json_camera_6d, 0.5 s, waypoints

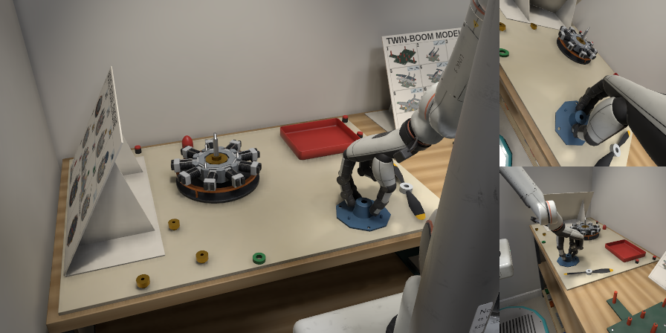R 250 77 995, 2 85 52, -67 -37 64, 32, tips 21 36 176, 34 90 178, 9 90 178, -14 57 94, -30 56 84. Base. Camera 628, -2 -86 -52
{"arm": {"position": [0.250, 0.077, 0.995], "rotation": [-0.742, 0.363, -0.564, -0.670, -0.374, 0.641], "gripper": 0.032, "thumb": [0.021, 0.036, 0.176], "index": [0.034, 0.090, 0.178], "middle": [0.009, 0.090, 0.178], "ring": [-0.014, 0.057, 0.094], "little": [-0.030, 0.056, 0.084]}, "base": [0.000, 0.000, 0.000]}

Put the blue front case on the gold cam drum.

{"arm": {"position": [0.242, 0.033, 0.972], "rotation": [-0.748, 0.360, -0.558, -0.664, -0.378, 0.646], "gripper": 0.015, "thumb": [0.023, 0.058, 0.171], "index": [0.032, 0.078, 0.175], "middle": [0.008, 0.083, 0.175], "ring": [-0.014, 0.057, 0.085], "little": [-0.029, 0.057, 0.078]}, "base": [0.000, 0.000, 0.000]}
